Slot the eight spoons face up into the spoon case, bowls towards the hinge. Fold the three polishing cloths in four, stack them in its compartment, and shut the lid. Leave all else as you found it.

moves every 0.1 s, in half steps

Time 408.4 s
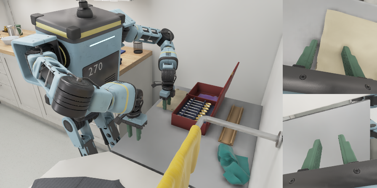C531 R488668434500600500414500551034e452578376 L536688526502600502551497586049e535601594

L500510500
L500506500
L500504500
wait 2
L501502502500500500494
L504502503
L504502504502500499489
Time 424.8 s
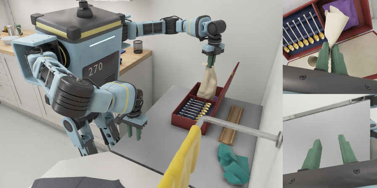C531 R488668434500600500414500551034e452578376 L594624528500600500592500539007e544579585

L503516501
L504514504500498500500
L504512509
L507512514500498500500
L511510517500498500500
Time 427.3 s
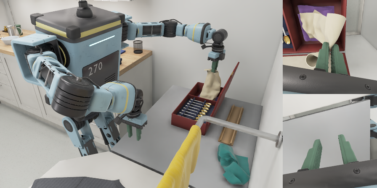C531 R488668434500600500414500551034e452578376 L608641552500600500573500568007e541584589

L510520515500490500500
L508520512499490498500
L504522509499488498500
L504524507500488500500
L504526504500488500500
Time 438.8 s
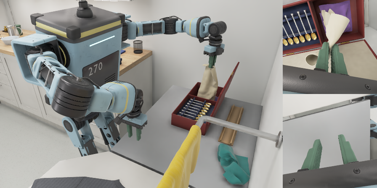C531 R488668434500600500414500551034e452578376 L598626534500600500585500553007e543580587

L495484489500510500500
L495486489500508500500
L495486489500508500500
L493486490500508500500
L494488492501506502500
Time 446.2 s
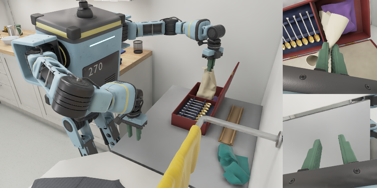C531 R488668434500600500414500551034e452578376 L596630532500600500586500551007e543581587

L512502519500496500500
L512502519500496500500
L513504521500496500500
L513506521500494500500
L513506521500494500500
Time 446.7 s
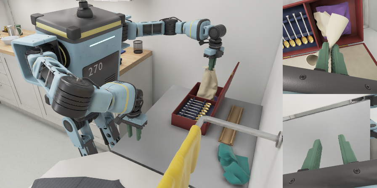C531 R488668434500600500414500551034e452578376 L599632538500600500584500555007e542581588

L513508521500494500500
L513508521500492500500
L513508521499492498500
L514510520499492498500
L513510521500492500500
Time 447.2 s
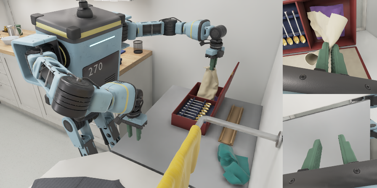C531 R488668434500600500414500551034e452578376 L603634543500600500579500561007e541582589

L512510519502492499500
L512512519502492499500
L512514519500492500500
L513514518500490500500
L512514519500490500500
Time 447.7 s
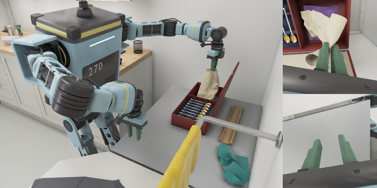C531 R488668434500600500414500551034e452578376 L606638549500600500574500567007e541583589

L511514517500490500500
L512514519500490500500
L512514519500490500500
L511516517500490500500
L509516513500490500500
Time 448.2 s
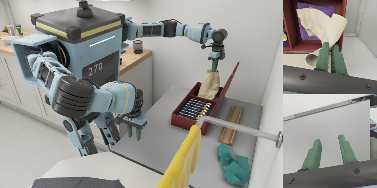C531 R488668434500600500414500551034e452578376 L609641553500600500568500574007e541585589

L508518512502492499500
L505520511502492499500
L504522509500492500500
L504524507500492500500
L503526505500492500500
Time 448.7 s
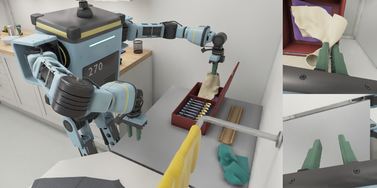C531 R488668434500600500414500551034e452578376 L611648556500600500561500579007e541587588

L503524505500492500500e499502498
L501524506500492500500e499500498
L503524505499492498500
L502524504500492500500
L502524504500492500500
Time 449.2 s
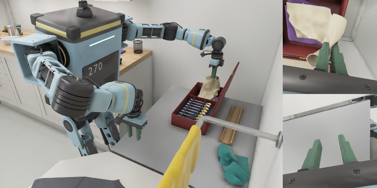C531 R488668434500600500414500551034e452578376 L611655557500600500555500584007e541588587

L502518504500494500500
L502514504500494500500
L501510502
L501506502
hold
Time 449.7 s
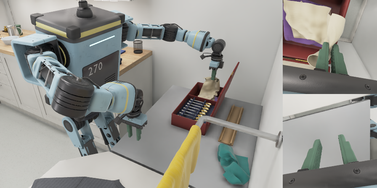C531 R488668434500600500414500551034e452578376 L611658558500600500552500586007e541590587

L500502500
hold
hold
L498500496
L495502494
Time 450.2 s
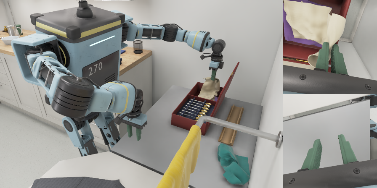C531 R488668434500600500414500551034e452578376 L611658558500600500552500586007e541590587

L493506490
L491510487500498500500
L487512482
L485514479
L485514479
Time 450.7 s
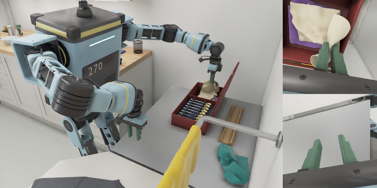C531 R488668434500600500414500551034e452578376 L608661553500600500551500586007e541591587

L484514477
L484512477
L484510477
L484510477
L483512475
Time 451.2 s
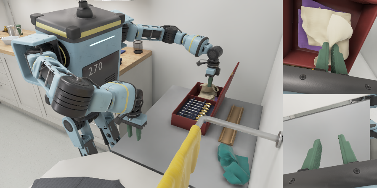C531 R488668434500600500414500551034e452578376 L603664546500600500551500586007e541592587

L484512477
L484510477
L487510478
L487510479
L488510481
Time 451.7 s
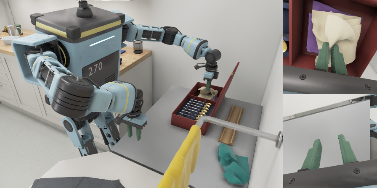C531 R488668434500600500414500551034e452578376 L600667540500600500551500586007e541594586

L488512481
L488512481
L488510481
L490508485e504496494
L491508487
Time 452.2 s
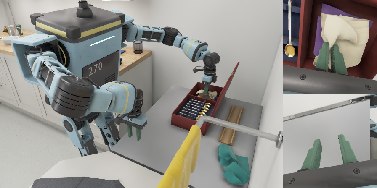C531 R488668434500600500414500551034e452578376 L597670535500600500551500586007e541595585

L495504489
L495504494
L498502496
hold
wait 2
L501502502
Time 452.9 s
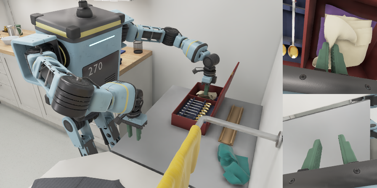C531 R488668434500600500414500551034e452578376 L596671534500600500551500586007e542595584

L500504500
L500508500
L500510500
L500512500
L500514500
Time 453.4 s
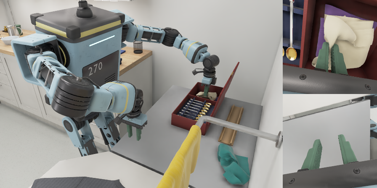C531 R488668434500600500414500551034e452578376 L596673534500600500551500586007e542596583

L500516500
L500518500
L500518500
L500514500
L501512502
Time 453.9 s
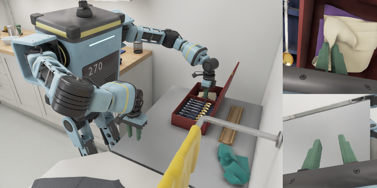C531 R488668434500600500414500551034e452578376 L596678534500600500551500586007e542598582

L502512504
L503512505
L503512505
L503510505
L505510506
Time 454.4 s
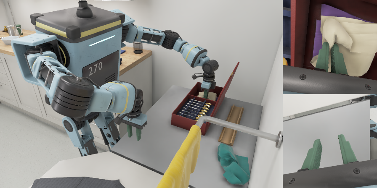C531 R488668434500600500414500551034e452578376 L596681535500600500551500586007e541599582

L505510506
L504508507
L504506507
L504508507
L503508505
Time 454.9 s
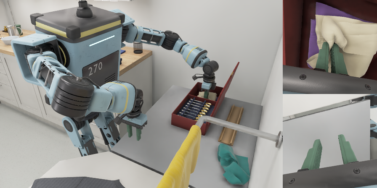C531 R488668434500600500414500551034e452578376 L598683537500600500551500586007e541601581

L503506505
hold
L501502502
L500502500
L498502496500500500506
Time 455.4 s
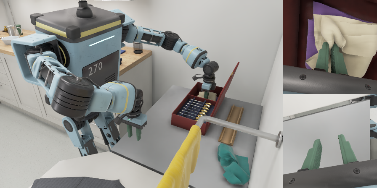C531 R488668434500600500414500551034e452578376 L598684538500600500551500586009e541601581

L496500493
L496500491500500500507
L496500493
L496500493500500500507
L495500494
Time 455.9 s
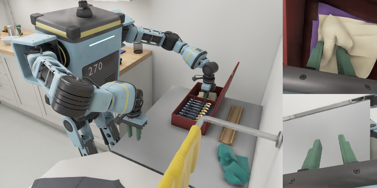C531 R488668434500600500414500551034e452578376 L597684536500600500551500586027e541601581

L495500494500500500507
L496500493
L496500493500500500504
L497500495
L498500496
